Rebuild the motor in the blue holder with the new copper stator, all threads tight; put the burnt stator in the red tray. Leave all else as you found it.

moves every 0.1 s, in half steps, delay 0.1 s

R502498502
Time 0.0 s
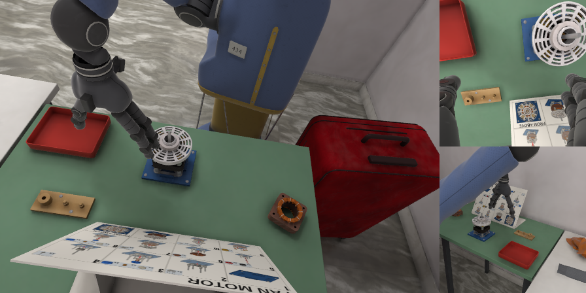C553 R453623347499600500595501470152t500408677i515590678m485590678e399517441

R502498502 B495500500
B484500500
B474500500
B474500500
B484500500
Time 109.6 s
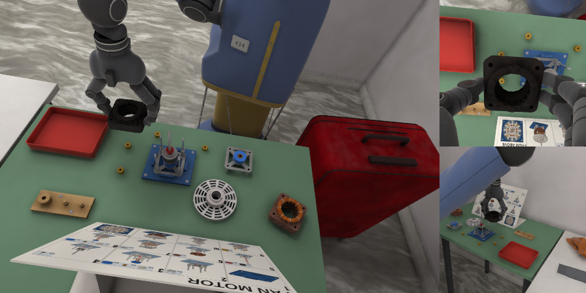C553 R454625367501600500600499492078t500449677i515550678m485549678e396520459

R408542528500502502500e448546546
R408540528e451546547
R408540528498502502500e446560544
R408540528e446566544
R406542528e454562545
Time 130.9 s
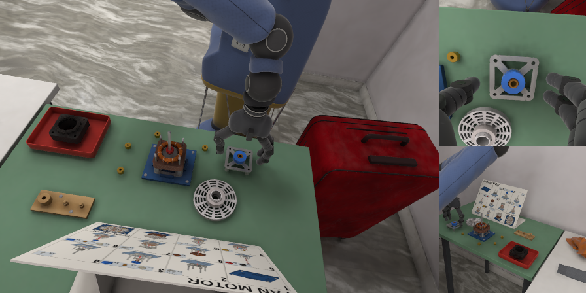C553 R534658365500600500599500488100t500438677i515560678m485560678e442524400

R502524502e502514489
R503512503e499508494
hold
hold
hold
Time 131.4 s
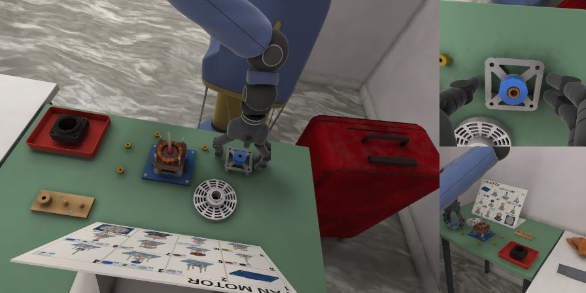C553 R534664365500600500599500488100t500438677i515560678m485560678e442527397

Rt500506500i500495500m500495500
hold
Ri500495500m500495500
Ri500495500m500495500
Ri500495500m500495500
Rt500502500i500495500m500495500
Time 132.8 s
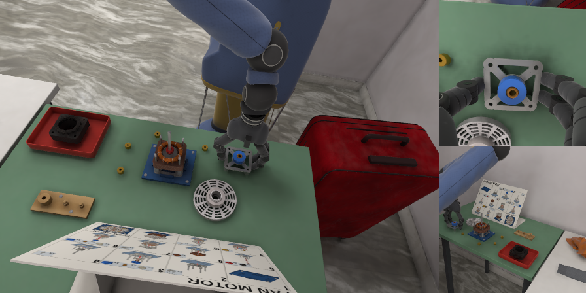C553 R534664365500600500599500488079t500448677i515549678m485549678e442527397

R483444497t500516498
R462432496e462468551
R445426493500498500500e450466564
R433420492e446466571
R427418491e446470573
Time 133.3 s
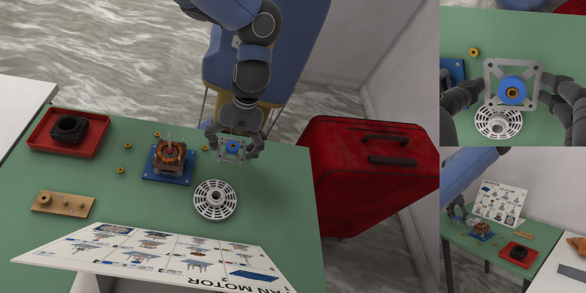C553 R525649364501600499599499489079t500448677i515549678m485549678e435520408

R427416491500498502500e450472574
R428420491e458474572
R428422491500498502500e464476569
R426436489500498502500e464482561
R420456489500498502500e462492551
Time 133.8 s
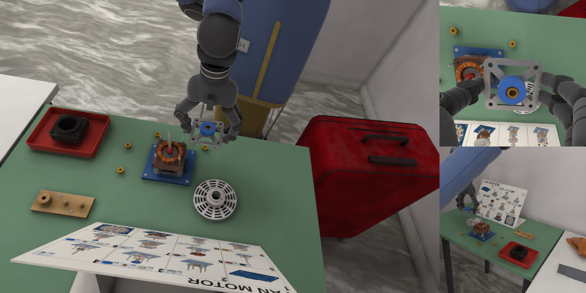C553 R505628361501600499600499490079t500448677i515549678m485549678e422512428

R416480489500498502500e462504541
R414496490500498502500e460512535
R428508491500498502500e466514524
R454512496
R481512498
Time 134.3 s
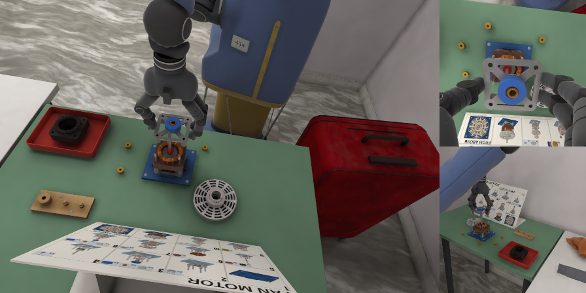C553 R484626359502600500600498492079t500448677i515549678m485549678e412513440

R496504501
hold
hold
hold
R506506501
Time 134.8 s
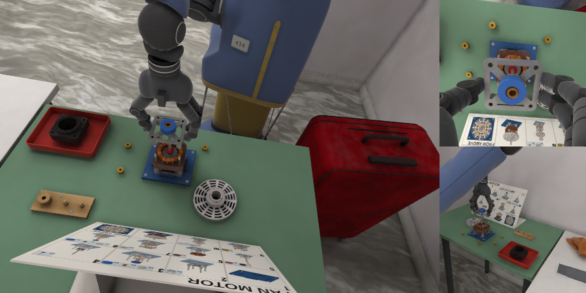C553 R482627359501600500600499492079t500448677i515549678m485549678e410514440

R509514502
R507516503
R502516502
R502520502
R502524502
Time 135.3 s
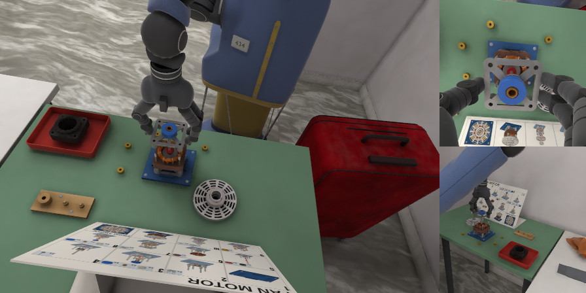C553 R483632359501600500600499493079t500448677i515549678m485549678e410516438

R502528502e497512488
R502528502e497512488
R504518501
hold
hold
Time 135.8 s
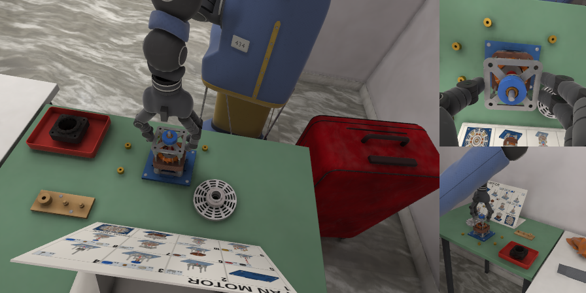C553 R483638359501600500600500492079t500448677i515549678m485549678e409519435

hold
R503502503
R501508504500500502500
R500512502
R502510502
hold
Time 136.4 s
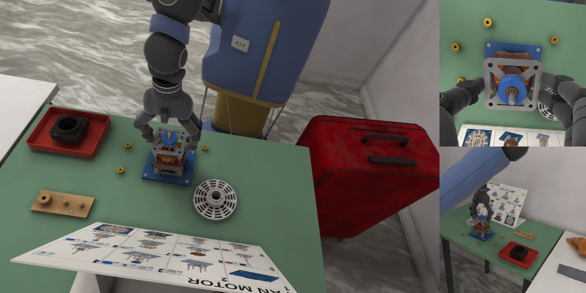C553 R483640359500600500600500492079t500448677i515549678m485549678e409519434

R502500502
hold
hold
R502508502
R504520501500502500500
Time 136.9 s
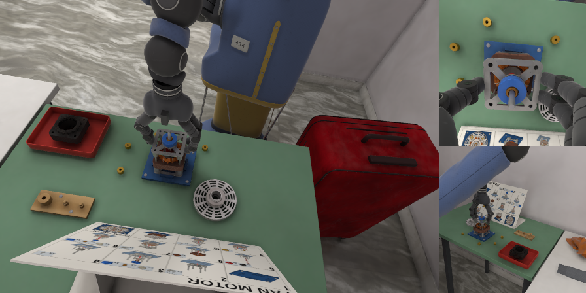C553 R483641359500600500600500492079t500448677i515549678m485549678e409520433

R504524501
R502522502
R502518502
R502512502
R502506502
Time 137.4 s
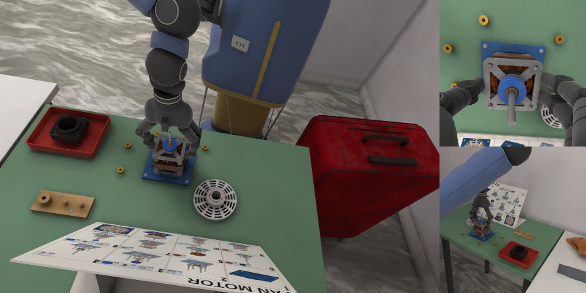C553 R483647359500600501600500492079t500448677i515549678m485549678e408523430

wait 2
R504498501t500508500i500493500m500494500
R504496501t500499500i500499500m500499500
R502496502t500499500i500502500m500502500
R502494502t500498500i500503500m500503500
R502480502t500497500i500504500m500504500e501490512
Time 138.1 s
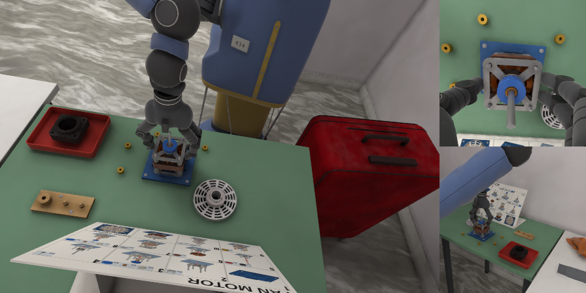C553 R483648359500600500600500492082t500445677i515550678m485550678e408524430

R502462502500498500500t500495500i500506500m500506500e502482520
R502452502e501482522
R502456502t500498500e500486518
R502474500500500500500e498492511
Rt500501500i500501500m500501500
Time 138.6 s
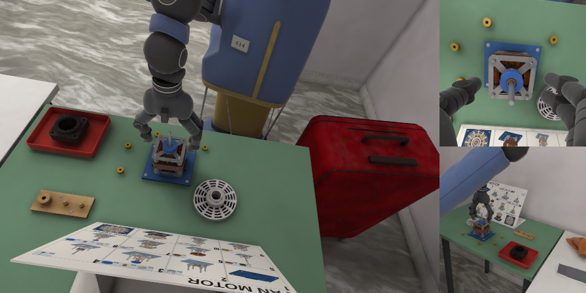C553 R483639359500600500600500493093t500441677i515556678m485556678e409520434

R502498502
hold
R502494502t500504500i500496500m500496500
R502478502t500512498i500488497m500488497
R498460502498496500500i500488496m500488496
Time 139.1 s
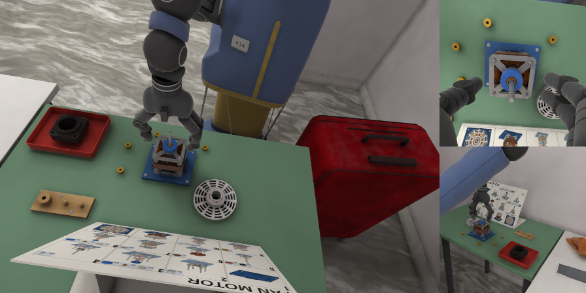C553 R483638359501600500600500493089t500444677i515555678m485555678e409519435

R487446507498488500500t500511492i500488490m500488490
R474444512500478500500t500511488i500486484m500486484e493480542
R464458514500472502500t500512485i500488487m500488487e489484543
R460474515500468502500t500510490i500489493m500489493e486492540
R459488517500464500500i500492498m500492498e479500537
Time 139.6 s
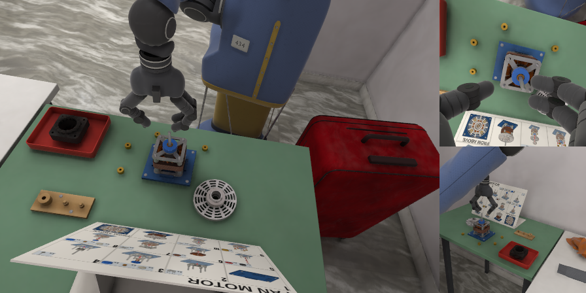C553 R477627362500600500600500510046t500464662i515532661m485532661e408514444

R457496517500464500500t500503498
R459508517500466502500t500503500
R459520517500466502500t500502501i500499500m500499500
R459532517498464502500t500501499i500497499m500497499
R457544517498464502500t500503500i500499500m500499500
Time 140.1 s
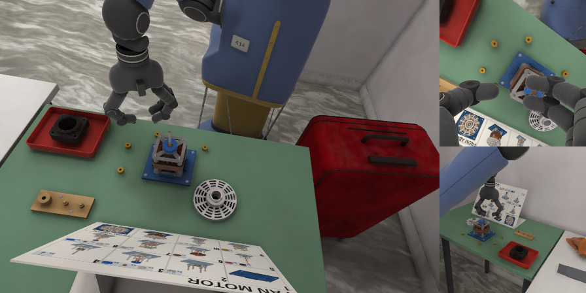C553 R465629366501600500591499541033t500470659i515526660m485526660e402516452

R457558517500466500500t500503499i500498499m500498499e452554504
R458568515500468500500t500506498i500496499m500496499e444566498
R462582514500470502500t500502500i500501500m500501500
R468588513498472502500t500500501
R472592512498474500500e466552493
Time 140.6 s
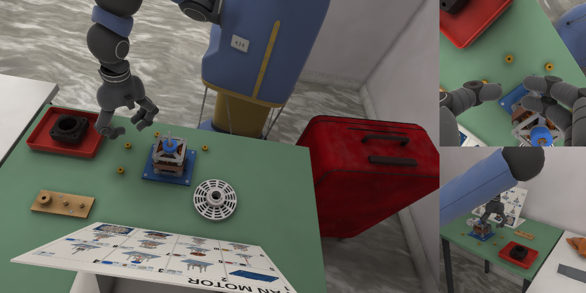C553 R454647370500600501575499566026t500475658i515523659m485523659e391528453

R472588514498476500500i500501501e468554493
R480572510498484500500e467560489
R489552506498490500500e465564491
R497526503e478544492
Re489520498
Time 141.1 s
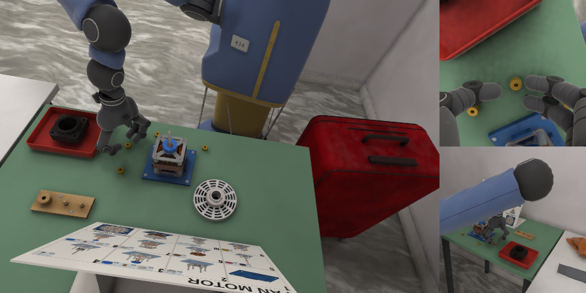C553 R448667372501600500563500578029t500474659i515525660m485525660e382542450

hold
hold
R502508502t500505500i500496500m500496501
R502518502i500495500
R502520502t500505500i500495500m500495500
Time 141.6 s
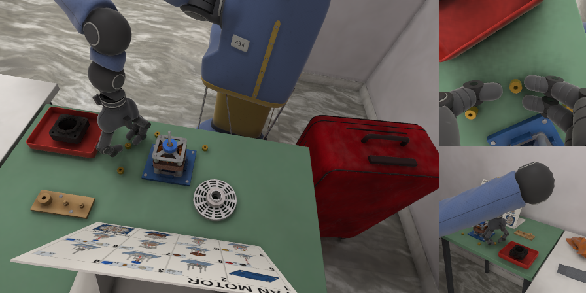C553 R448669372500600500563500578025t500476659i515523660m485524660e381544450

R502512502t500503500i500495500m500494500
Rt500502500i500495500m500495500
Rt500502500i500495500m500495500
R502500502t500503500i500495500m500495500
Rt500504500i500495500m500495500
